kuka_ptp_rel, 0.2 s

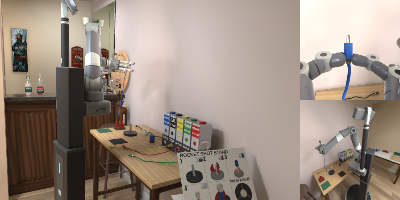R joints -66 14 -10 114 116 -89 61, 571 290 598, 92 -37 -12, -36 -93 3, 8, tips 0 -19 159, 30 93 177, 0 12 160, -30 94 177. Torso joints 909. Base. Camera -680 -1390 622, 66 73 -15, 75 -67 5

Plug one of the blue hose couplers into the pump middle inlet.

GRIP(0.0)
